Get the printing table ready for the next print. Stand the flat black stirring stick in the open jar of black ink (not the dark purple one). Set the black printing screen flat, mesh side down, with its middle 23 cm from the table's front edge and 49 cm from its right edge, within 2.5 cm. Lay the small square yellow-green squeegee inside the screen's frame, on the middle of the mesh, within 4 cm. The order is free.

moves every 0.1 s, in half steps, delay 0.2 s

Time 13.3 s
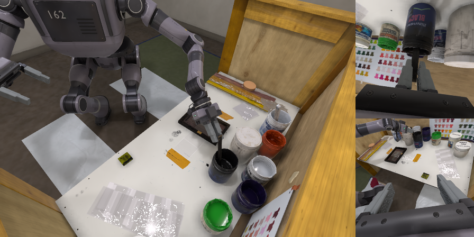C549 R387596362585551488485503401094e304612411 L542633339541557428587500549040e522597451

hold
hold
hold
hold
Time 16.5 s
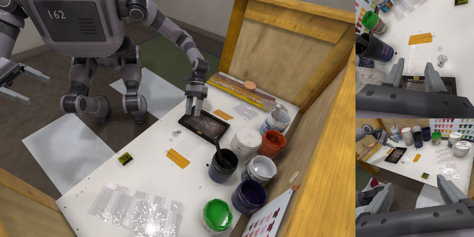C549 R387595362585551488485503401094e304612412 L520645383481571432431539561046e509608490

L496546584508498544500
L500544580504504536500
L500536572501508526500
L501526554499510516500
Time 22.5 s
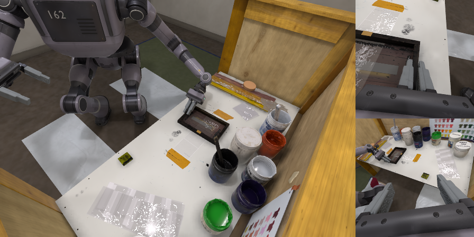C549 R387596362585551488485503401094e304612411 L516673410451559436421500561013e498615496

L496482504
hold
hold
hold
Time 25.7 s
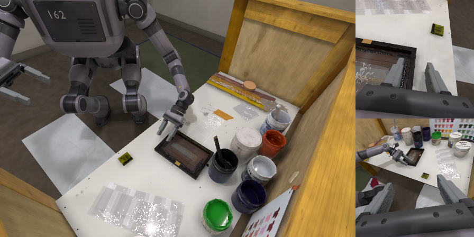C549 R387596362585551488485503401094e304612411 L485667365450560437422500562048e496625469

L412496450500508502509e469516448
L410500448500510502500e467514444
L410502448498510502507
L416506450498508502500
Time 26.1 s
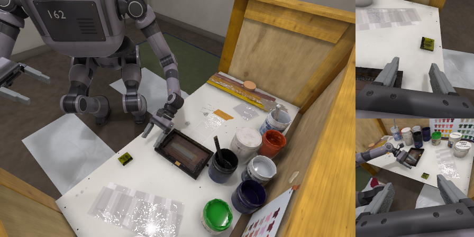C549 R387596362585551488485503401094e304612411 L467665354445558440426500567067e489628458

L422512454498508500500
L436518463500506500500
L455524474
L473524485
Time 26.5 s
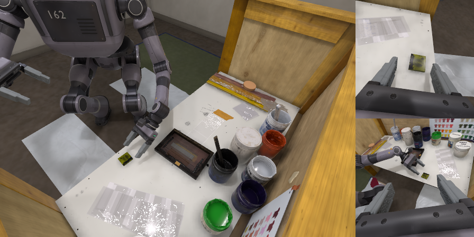C549 R387596362585551488485503401094e304612411 L449667344441557443431500572074e482629447

L486516491498500500503
L494508496
hold
hold
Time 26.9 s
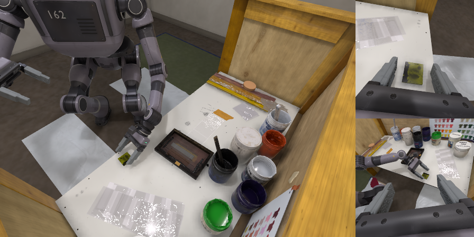C549 R387595362585551488485503401094e304612411 L444671341441557443431501573075e479629444

hold
hold
hold
L500502502500500500493
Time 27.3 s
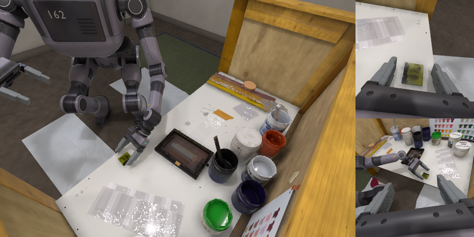C549 R387596362585551488485503401094e304612411 L444671341441557443431501573077e479629444

L502506502
L502508502
L502508502
L500508502
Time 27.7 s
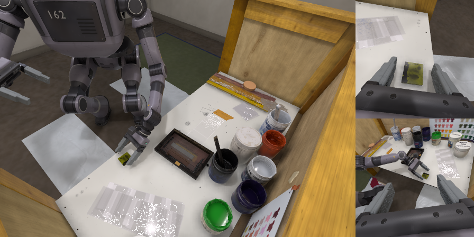C549 R387596362585551488485503401094e304612411 L444672341441557443431501573077e479629444

L500510502
L500510502
L500510500
L500508500
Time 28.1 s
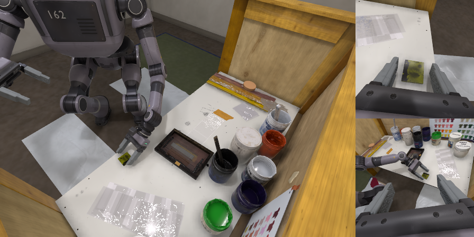C549 R387596362585551488485503401094e304612411 L444674341441557443431501573070e478630444

L500506500
L500510500
L500500500
hold
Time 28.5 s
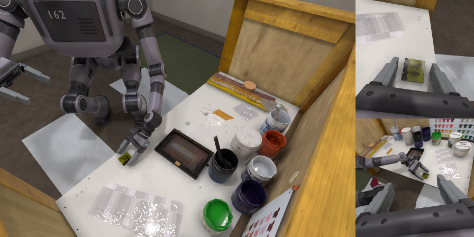C549 R387595362585551488485503401094e304612411 L444675341440557443431500573070e478629444

hold
hold
hold
hold
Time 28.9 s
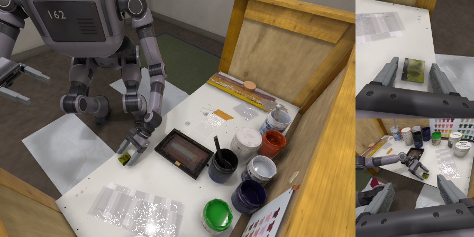C549 R387596362585551488485503401094e304612411 L444675341440557443431500573070e478630444

hold
L500498500500498500462
hold
L500498500500500500500
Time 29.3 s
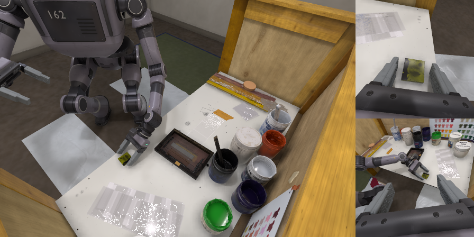C549 R387596362585551488485503401094e304612411 L444675341441557443431501573070e478630444

L500500500
hold
hold
L500498500
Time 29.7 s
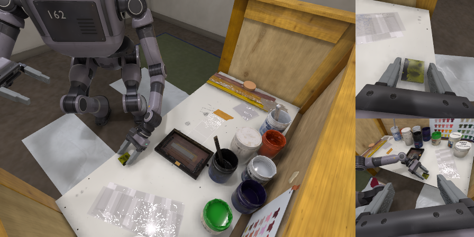C549 R387595362585551488485503401094e304612411 L444674341441557443431501572045e478630444

L500488500
L500474500
L500460502
L498450500
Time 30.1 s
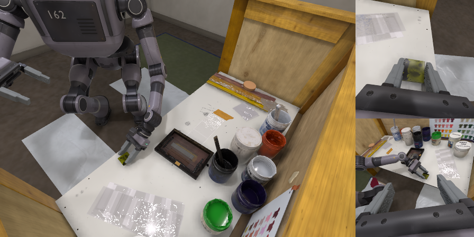C549 R387596362585551488485503401094e304612411 L444673341441557443431501572045e479629445

L498466500
hold
hold
L516498501
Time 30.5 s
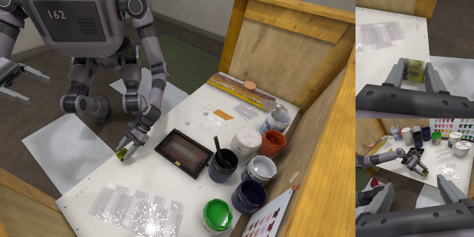C549 R387596362585551488485503401094e304612411 L444665342441557443431501572045e481629445

L534498504500498500500
L560500507500496500500
L582500510500494500500e529492515
L597500513500494500500e533490516
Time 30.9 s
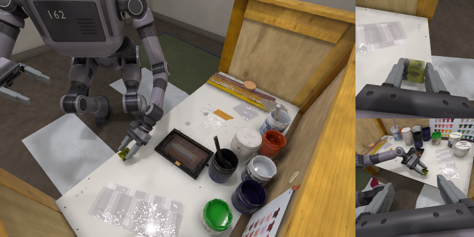C549 R387596362585551488485503401094e304612411 L449665342441557442430501572045e485628447

L601500515500494500500e535488514
L605500513500494500500e538484510
L605500513500494500500e536482506
L603500513500494500500e534482502
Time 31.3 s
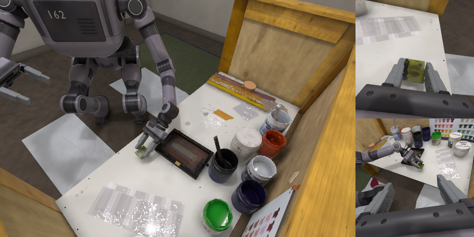C549 R387596362585551488485503401094e304612411 L470665345444557440427500568045e492625450

L605498513500492500500e532480500
L604500511500494498500e530480493
L602502511500494498500e529478487
L586514510500494500500e519482483
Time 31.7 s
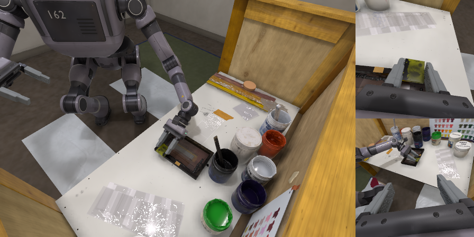C549 R387595362585551488485503401094e304612411 L493665348447557437424500565045e499621449

L566526509
L542538506502498500500
L522540503
L508530500
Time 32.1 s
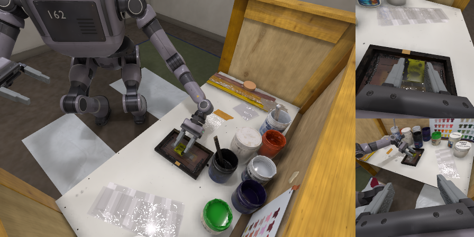C549 R387596362585551488485503401094e304612411 L509669350449556435422500562045e502618444

L502518500500500498521
hold
L500502500
hold
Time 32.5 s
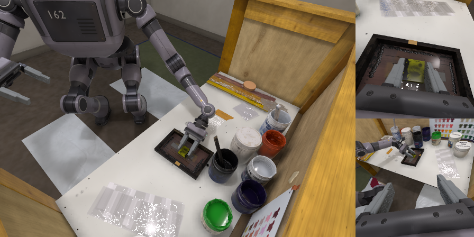C549 R387595362585551488485503401094e304612411 L511674350449557436422500562045e501617442

hold
hold
L502490500
L502478502
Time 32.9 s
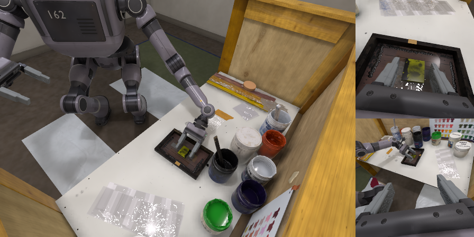C549 R387596362585551488485503401094e304612411 L511674350449557436422500562066e501617441

L502460508
L499446518
L498436532
L496432546e517500571
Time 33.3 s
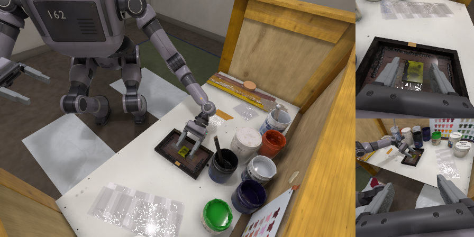C549 R387596362585551488485503401094e304612411 L511668351449557436422500562066e504617448

L493430558
L493432564
L493436562
L493442556
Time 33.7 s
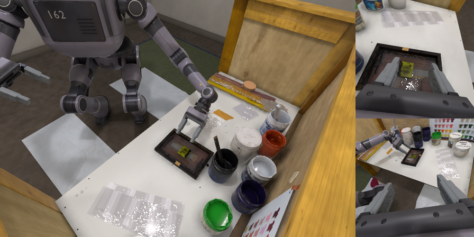C549 R387595362585551488485503401094e304612411 L511653362450558435421501562066e508616464

L494458542
L497474526
L499488512
hold
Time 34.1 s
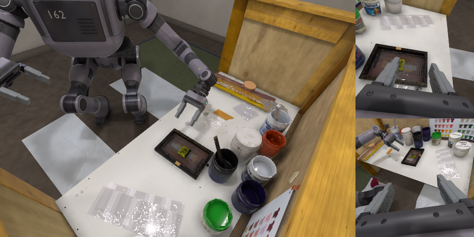C549 R387596362585551488485503401094e304612411 L510643372450557435421501562066e510613475

hold
hold
hold
hold
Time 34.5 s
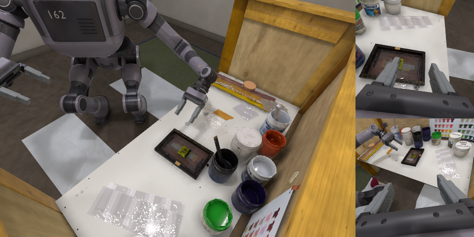C549 R387596362585551488485503401094e304612411 L510642373450557435421500562066e510613475

hold
hold
hold
hold
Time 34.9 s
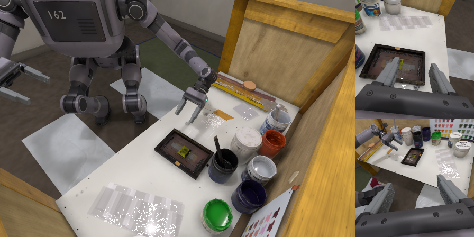C549 R387596362585551488485503401094e304612411 L510642373450557435421500562066e510613475

hold
hold
hold
hold
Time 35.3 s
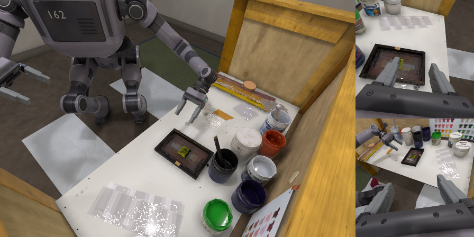C549 R387596362585551488485503401094e304612411 L510642373450557435421500562066e510613475

hold
hold
hold
hold
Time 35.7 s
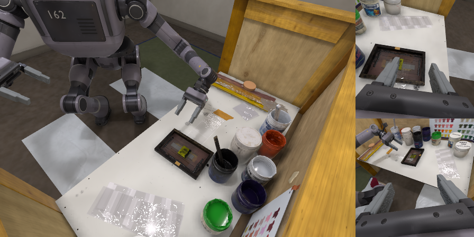C549 R387596362585551488485503401094e304612411 L510642373450557435421500562066e510613475

done
